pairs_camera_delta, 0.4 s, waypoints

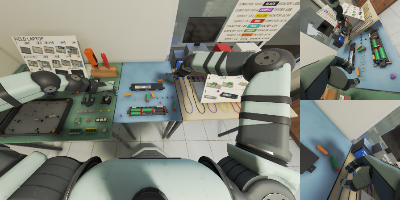R 180 -148 705, 0 53 85, 14 -84 53, 27, tips 12 20 104, 20 59 105, 5 59 105, -8 34 55. L -211 -25 560, 3 48 88, -77 57 -29, 22, tips 13 -22 104, 20 -57 105, 5 -57 105, -8 -34 55. Base. Head 0 58. Camera 608, 0 -53 -85

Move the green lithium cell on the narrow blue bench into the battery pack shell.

R: position x=-29 y=-27 z=+59 rotation rx=+0.5 ry=+12.4 rz=+20.2 grip=+1 thumb thumb_x=+0 thumb_y=+0 thumb_z=+0 index index_x=+0 index_y=+0 index_z=+0 middle middle_x=+0 middle_y=+0 middle_z=+0 ring ring_x=+0 ring_y=+0 ring_z=+0 | L: position x=-66 y=-18 z=-12 rotation rx=-2.9 ry=+8.8 rz=+17.4 grip=+1 thumb thumb_x=+0 thumb_y=+0 thumb_z=+0 middle middle_x=+0 middle_y=+0 middle_z=+0 ring ring_x=+0 ring_y=+0 ring_z=+0 | base forward=+0 left=+0 turn_left=+0.0
